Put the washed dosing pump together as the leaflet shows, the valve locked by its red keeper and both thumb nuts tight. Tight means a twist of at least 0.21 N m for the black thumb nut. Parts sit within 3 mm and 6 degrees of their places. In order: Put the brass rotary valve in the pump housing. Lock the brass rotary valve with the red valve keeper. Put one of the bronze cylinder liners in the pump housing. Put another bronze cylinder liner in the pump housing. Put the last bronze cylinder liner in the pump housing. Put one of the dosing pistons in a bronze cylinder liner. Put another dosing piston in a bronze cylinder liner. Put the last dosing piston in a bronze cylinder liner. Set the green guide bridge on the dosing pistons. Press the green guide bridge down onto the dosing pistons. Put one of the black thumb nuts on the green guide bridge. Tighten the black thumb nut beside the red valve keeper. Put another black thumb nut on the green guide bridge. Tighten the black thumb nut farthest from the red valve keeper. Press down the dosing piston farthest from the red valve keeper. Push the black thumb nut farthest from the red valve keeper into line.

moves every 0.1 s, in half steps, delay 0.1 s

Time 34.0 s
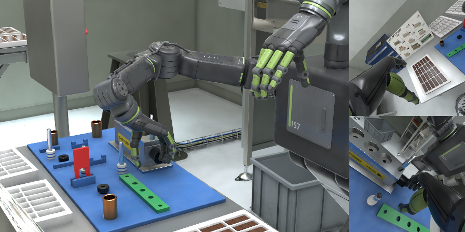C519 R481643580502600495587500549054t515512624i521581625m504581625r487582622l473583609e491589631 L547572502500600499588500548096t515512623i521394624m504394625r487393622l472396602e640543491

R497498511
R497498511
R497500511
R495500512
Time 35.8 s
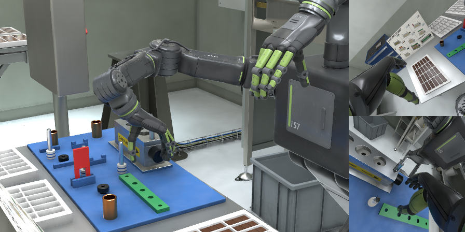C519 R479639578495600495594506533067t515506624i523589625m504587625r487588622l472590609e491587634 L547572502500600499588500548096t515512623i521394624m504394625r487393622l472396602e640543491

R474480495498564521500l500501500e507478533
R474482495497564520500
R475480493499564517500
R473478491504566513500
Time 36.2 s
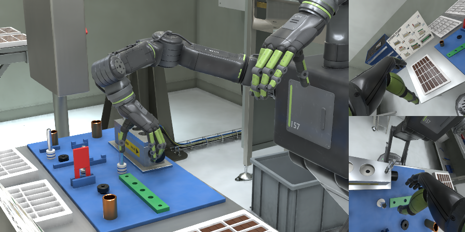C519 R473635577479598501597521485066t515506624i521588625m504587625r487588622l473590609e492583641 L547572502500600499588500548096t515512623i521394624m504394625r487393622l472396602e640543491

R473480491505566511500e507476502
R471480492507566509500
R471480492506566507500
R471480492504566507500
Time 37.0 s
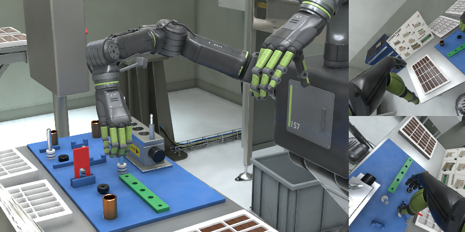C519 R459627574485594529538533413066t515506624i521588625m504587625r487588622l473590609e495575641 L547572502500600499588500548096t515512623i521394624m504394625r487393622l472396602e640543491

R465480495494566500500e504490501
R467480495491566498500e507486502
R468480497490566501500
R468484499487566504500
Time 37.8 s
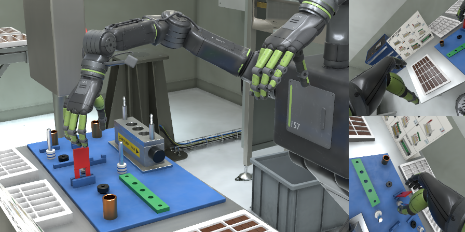C519 R445621572508599514445516418066t515506624i521587625m504587625r487588622l473590609e498569645 L547572502500600499588500548096t515512623i521394624m504394625r487393622l472396602e640543491

R474506497485562515500e499508513
R480506497489546512500e497508505
R489504499494528508500e498504501
hold
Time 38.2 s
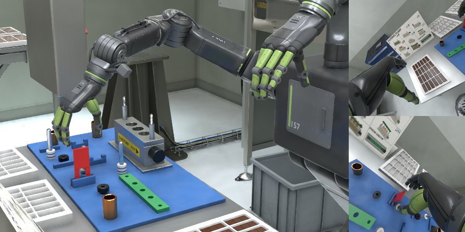C519 R439623571502600501415503447066t515506624i521587625m504587625r487588622l473590609e498569648 L547572502500600499588500548096t515512623i521394624m504394625r487393622l472396602e640543491

hold
R502498501500500500500
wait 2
Ri499501500m500499500
Rt500496501i498505501m500488496r500493499l500498500
Rt500489500i496512500m501466480r501472490l502481502
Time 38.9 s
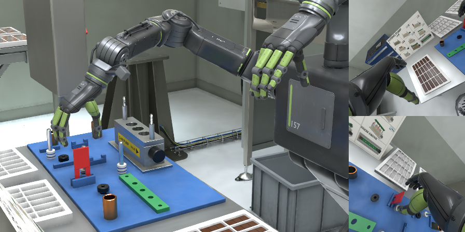C519 R438623571501600500413501451066t515506624i521588625m504587625r487588622l473590609e498569648 L547572502500600499588500548096t515512623i521394624m504394625r487393622l472396602e640543491

Rt500484499i495515498m502461462r502455466l506456488
Rt500486498i496512497m502470458r502461450l506451463
Ri498507498r502480459l503471451
Rr501496480l501492465
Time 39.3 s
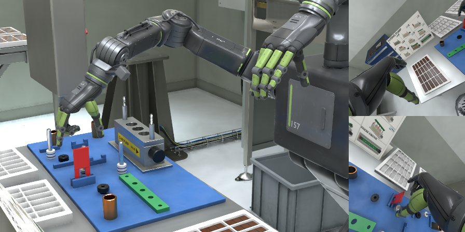C519 R438623571501600500413501451068t515491624i516603624m505546590r489543591l478546598e498569648 L547572502500600499588500548096t515512623i521394624m504394625r487393622l472396602e640543491

Rm500499494l500502486
Rm500501496r500500498l501500497
Rr500500498l501500498
Rr500500498
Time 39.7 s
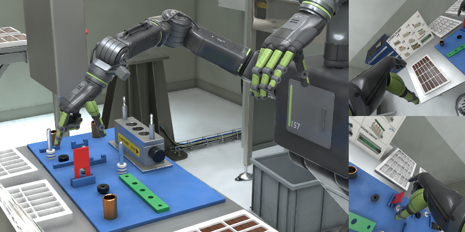C519 R438623571501600500413501451071t515488623i516606623m506543576r490539570l479538563e498569648 L547572502500600499588500548096t515512623i521394624m504394625r487393622l472396602e640543491

Rr500500498l500500498
Rr500500498
hold
Rr500501499l500501499
Rr500501499
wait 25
R501510504t500508502i499492502
R502522506499500502500t500517502i499482502
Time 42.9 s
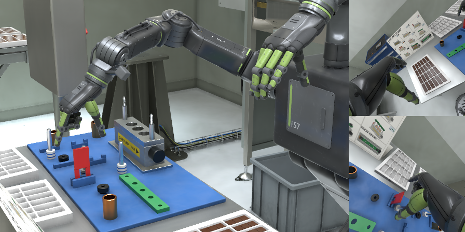C519 R438623571501600500413501451072t515488623i516606623m506544575r490540566l479539560e498569648 L547572502500600499588500548096t515512623i521394624m504394625r487393622l472396602e640543491

R502530506t500516501
R501532504t500511500i500488500
R501528502500498500500t500508500i500489500
R502520501t500512500i500489500
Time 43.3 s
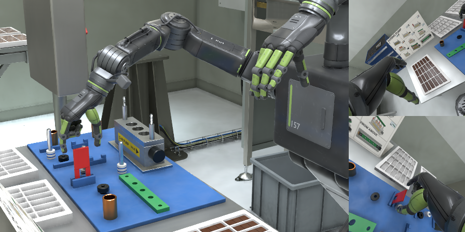C519 R438629571500600500413500451046t515505625i515588625m506544575r490540566l479539560e497572649 L547572502500600499588500548096t515512623i521394624m504394625r487393622l472396602e640543491

R502510501t500512500i500488500
Rt500509500i500488500
Rt500509500i500488500
Rt500509500i500494500
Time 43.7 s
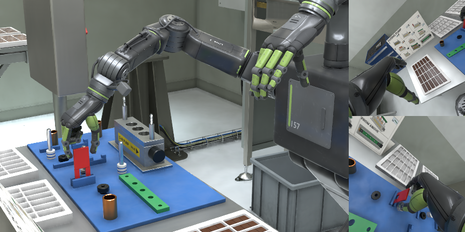C519 R438632572500600500413500451027t515517625i515574626m506544575r490540566l479539560e497573650 L547572502500600499588500548096t515512623i521394624m504394625r487393622l472396602e640543491

Rt500499499
Rt501503499i501492498m500500499r500500499l500500499
Rt501508498i502486497m500500497r500500497l500500497
Rt501514497i502485496
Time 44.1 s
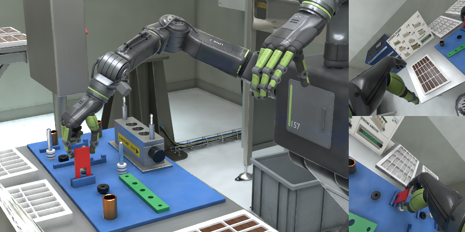C519 R438632572500600500413500451024t515518625i515570626m506544575r490540566l479539560e497573650 L547572502500600499588500548096t515512623i521394624m504394625r487393622l472396602e640543491

Rt501515497i502487497m500500497r500500497l501500497
Rt501517497i502486496m500500497r500500497l501501498
Rt501516497m500500497r500500497l501501498
Rm500500497r500500497l500500498
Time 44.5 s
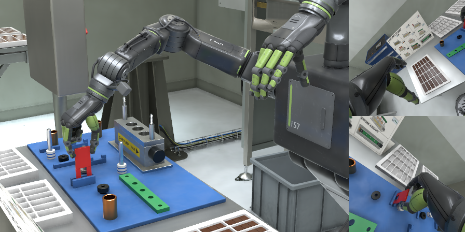C519 R438632572500600500413500451023t515519624i515568625m506544571r490540562l479540556e497573650 L547572502500600499588500548096t515512623i521394624m504394625r487393622l472396602e640543491

Rm500500497r500500497l500500498
hold
R502494499m500500497r500501497l500501498
R502474499
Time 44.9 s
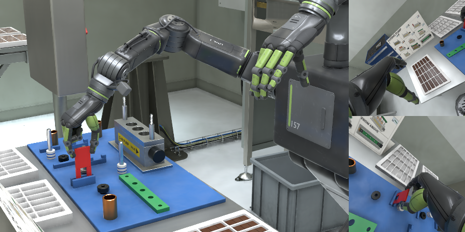C519 R438632572500600500413500451023t515519624i515568625m506544567r490540559l479540554e497573650 L547572502500600499588500548096t515512623i521394624m504394625r487393622l472396602e640543491

R503450503m500500497l500501498e510478499
R506420515e517468510
R511396530m500501498r499501499l500501499e521468521
R515394552500502500500e526472538
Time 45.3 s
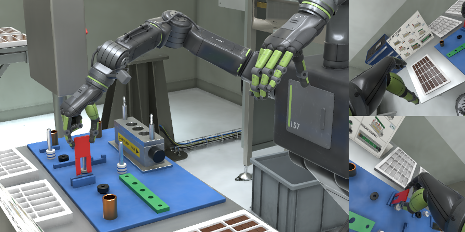C519 R438623573500600500413500451023t515519624i515568625m506544564r490541557l478541552e499569650 L547572502500600499588500548096t515512623i521394624m504394625r487393622l472396602e640543491

R521410573e528480554
R524436591t502515497r500502499e531494572
R528456604500502500500
R528468613
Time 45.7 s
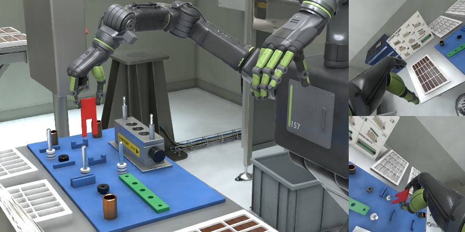C519 R442603587499600499413499452023t515519624i515568625m506545563r490542556l478542551e505565663 L547572502500600499588500548096t515512623i521394624m504394625r487393622l472396602e640543491

R531468614502502499500
R530470612
R532470610501502498500
R532468610501504498500
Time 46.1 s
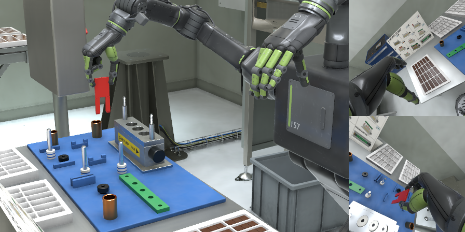C519 R449597612499600499412499453023t516519624i515568625m506545563r490543556l478542551e513572682 L547572502500600499588500548096t515512623i521394624m504394625r487393622l472396602e640543491

R530472610e528554552
R529490608502502499500e525566549
R526516599
R515558560
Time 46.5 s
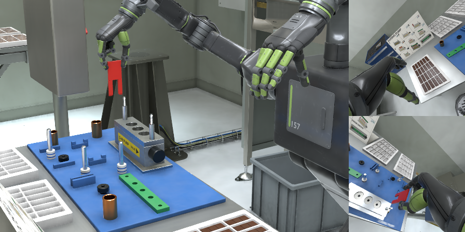C519 R455593635500600499411499454023t516519624i515568625m506545563r490543556l478542551e520584694 L547572502500600499588500548096t515512623i521394624m504394625r487393622l472396602e640543491

R506592519
R500580500
R499548496
R501520496
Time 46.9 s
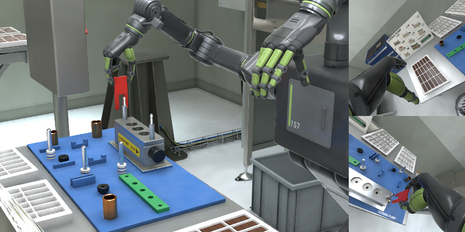C519 R457608644500600500411500455023t516519624i515568625m506545563r490543556l478542551e524597700 L547572503500600499588500548096t515512623i521394624m504394625r487393622l472396602e640543490

hold
R502498499
hold
hold
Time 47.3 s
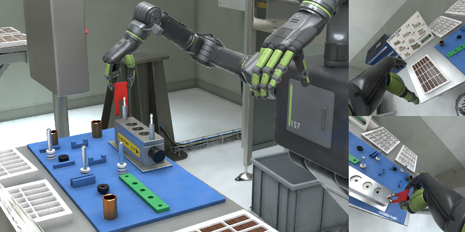C519 R457611643500600500411500455023t516519624i515568625m506545563r490543556l478542551e525598701 L547572502500600499588500548096t515512623i521394624m504394625r487393622l472396602e640543490

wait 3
R501498496
hold
R501498496
hold
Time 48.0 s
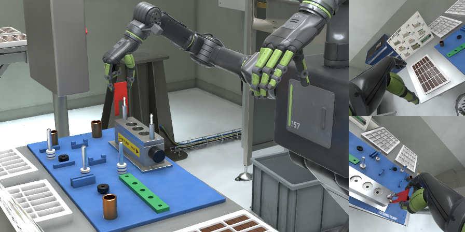C519 R457611643500600500411500455023t516519624i515568625m506545563r490543556l478542551e525598701 L547572502500600499588500548096t515512623i521394624m504394625r487393622l472396602e640543491

hold
R503504497
R505512496501498502500
R507522494
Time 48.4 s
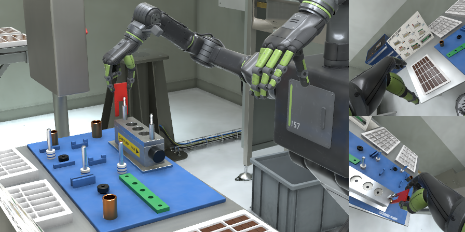C519 R457612643500600500411500455023t516519624i515568625m506545563r490543556l478542551e525598701 L547572502500600499588500548096t515512623i521394624m504394625r487393622l472396602e640543491

R507526494502498501500
R505522494
R503514495
R501506498
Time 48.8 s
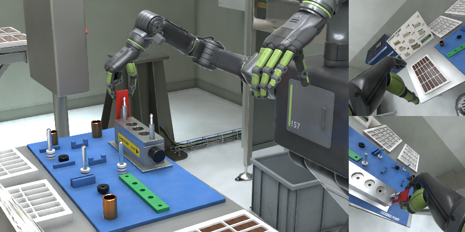C519 R458617642499600501412500453023t516519624i515568625m506545563r490543556l478542551e526601702 L547572502500600499588500548096t515512623i521394624m504394625r487393622l472396602e640543491

hold
Rt500515497i502485496
hold
hold
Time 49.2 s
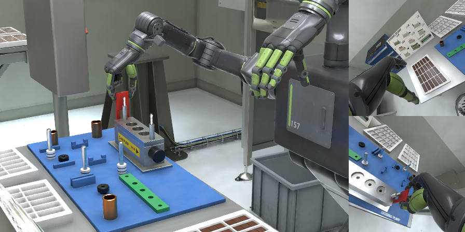C519 R458618642499600501411500453023t516519624i515568625m506545563r490543556l478542551e526601702 L547572502500600499588500548096t515512623i521394624m504394625r487393622l472396602e640543491

R501498498
R501502498
R501506498
R501508498
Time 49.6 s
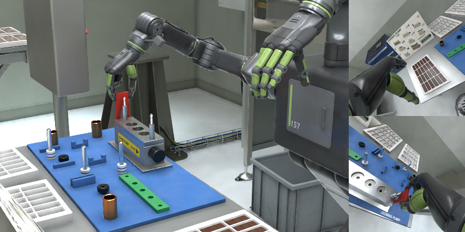C519 R458619642499600501411500453023t515519624i516568625m506545563r490543556l478542551e527601702 L547572502500600499588500548096t515512623i521394624m504394625r487393622l472396602e640543491

R501510498
R501510498
R501508498
R502508499
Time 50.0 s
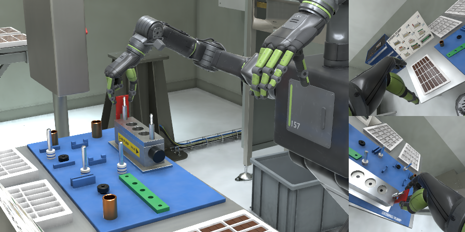C519 R458621642499600501411500453023t515519624i516568625m506545563r490543556l478542551e527602702 L547572502500600499588500548096t515512623i521394624m504394625r487393622l472396602e640543491

R502510499
R501510498
R501508498
R501508498
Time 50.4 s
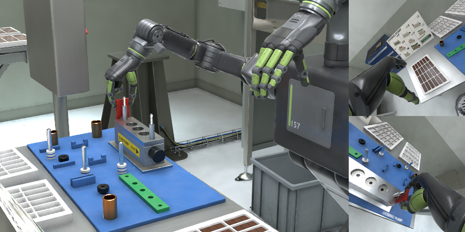C519 R458624642499600501411500453023t515519624i516568625m506545563r490543556l478542551e528603703 L547572502500600499588500548096t515512623i521394624m504394625r487393622l472396602e640543491

R501508498
R501508498
R499508498
R499510498
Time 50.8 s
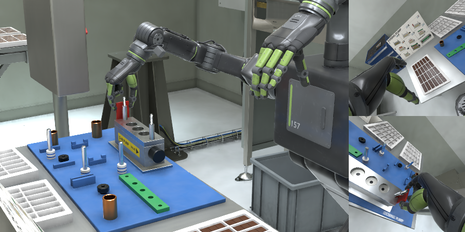C519 R458626642499600501411500454023t515519624i515568625m506545563r490543556l478542551e528604703 L547572502500600499588500548096t515512623i521394624m504394625r487393622l472396602e640543491

R501510498
R501508498
R501508498t502515497
R501510498
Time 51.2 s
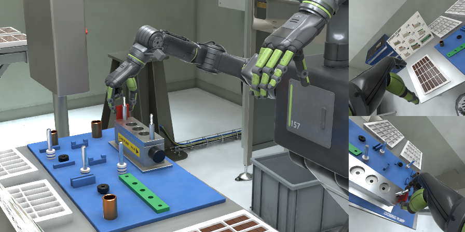C519 R458628642499600501411500454023t515519624i515568625m506545563r490543556l478542551e529605703 L547572502500600499588500548096t515512623i521394624m504394625r487393622l472396602e640543491

R501510498
R501508498
R501508498
R501510498
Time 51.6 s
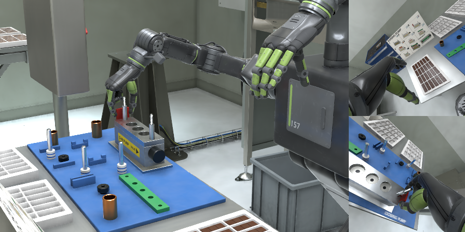C519 R458630642499600501411500454023t515519624i515568625m506545563r490543556l478542551e529606704 L547572502500600499588500548096t515512623i521394624m504394625r487393622l472396602e640543491

R501508498
R501506498
R501498498
hold
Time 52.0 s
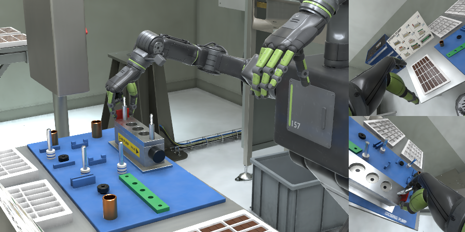C519 R458631642499600501411500454023t515519624i515568625m506545563r490543556l478542551e530606704 L547572502500600499588500548096t515512623i521394624m504394625r487393622l472396602e640543491

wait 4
Rt502514498i501489498
Rt502506501i501499501m500497509
Rt501494503i502516503m499504537r500499502l501499501
Rt501481502i505529501m499534558r500498506
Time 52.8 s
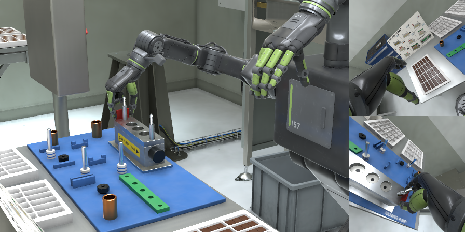C519 R458631642499600501411500454023t515518625i515570626m506543568r490543556l478542551e530606704 L547572502500600499588500548096t515512623i521394624m504394625r487393622l472396602e640543491

Rt500471498i505530498m500560551r500498505l500499504
Ri504516498m501552528r500498507l501498506
Rt499485497i503509498m500530506r500499505
Ri503508498m501515500r500499505l500500503
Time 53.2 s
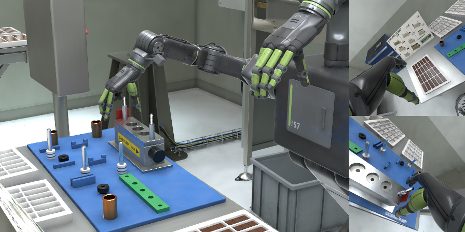C519 R458632642499600501411500454090t516492624i521598627m506595626r490540563l479540556e530606704 L547572502500600499588500548096t515512623i521394624m504394625r487393622l472396602e640543491

Rr500500502l500500502
Rt500499500l500500502
hold
hold
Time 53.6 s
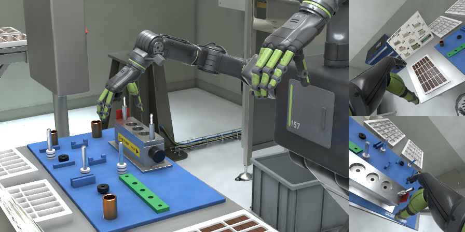C519 R458631642499600501411500454096t515487623i523605624m507606626r490540566l479539559e530606704 L547572502500600499588500548096t515512623i521394624m504394625r487393622l472396602e640543491

hold
R501488498t500505501i500494501m500495500
R499478498t500512502i500486501m500488500
R489464505t500512501i500486501
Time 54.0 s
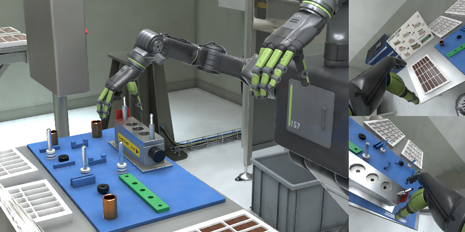C519 R458630642499600501411500454096t515490624i523602625m507604626r490540566l479539559e529606704 L547572502500600499588500548096t515512623i521394624m504394625r487393622l472396602e640543491

R473460514t500513500i500489500m500489500
R452486528498502499500t500510500i500490500m500489500
R434520540t500505500i500496500m500489500
R429542543498502501500t500506500i500496500m500495500
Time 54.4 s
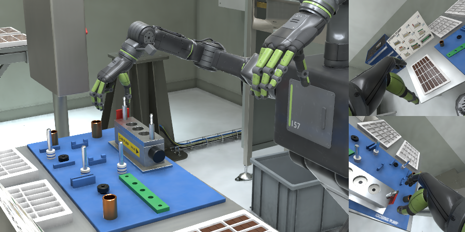C519 R450626647500600500411500454067t515505624i523586626m507589626r490540566l479539559e527602702 L547572502500600499588500548096t515512623i521394624m504394625r487393622l472396602e640543491

R432544540500504500500t500502500i500501500m500500499
R451532531t500513499i500494499m500496499r500500499l500500499
R471516517t500502500i500498500m500498500r500501500l500499500
R489506505499500502500t500514499i500493500m500492500r500500499l500500499
